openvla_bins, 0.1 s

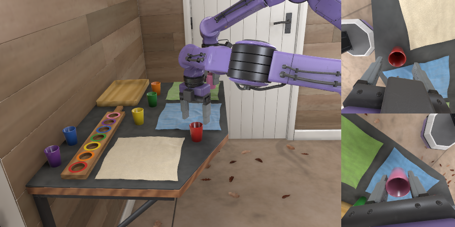R 168 -139 1236, 8 90 42, 60 30 -75, 48. L 88 13 1029, 8 90 42, -79 -20 58, 75. Base. Camera 540, -8 -90 -42

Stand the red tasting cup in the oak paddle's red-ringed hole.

128 128 128 128 128 128 122 128 130 128 128 128 128 203 128 128 128
